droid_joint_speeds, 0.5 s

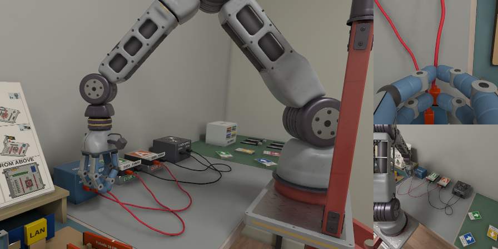R joints -33 37 103 2 41 -58, 745 308 76, -4 0 -100, 1 100 0, 0, tips 18 -5 148, 18 7 148, -18 8 145, -18 -11 145. Torso joints 399. Base. Camera 235 745 346, 50 -85 -15, -85 -52 6

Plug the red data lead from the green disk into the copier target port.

[0.24, 0.06, 0.02, 0.01, -0.04, -0.27, 1.00, 0.000, 0.000, 0.000, 0.000, 0.000, 0.000, 0.000, 0.000, 0.000, 0.000, 0.002, -0.002, 0.000, 0.000, 0.000, 0.000]
